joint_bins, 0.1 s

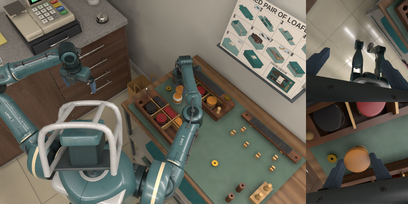R joints 92 12 -95 34 -85 89 -117, 643 -177 110, 0 0 -100, -65 -76 0, 52. L joints 149 48 -117 108 131 -98 54, 356 216 344, 0 0 -100, 0 -100 0, 110. Torso joints 387. Base. Camera -206 -276 1254, 53 16 -83, 28 -96 0

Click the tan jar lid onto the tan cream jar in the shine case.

125 131 127 136 127 124 133 98 128 128 128 128 128 128 128 255 128 128 128 128
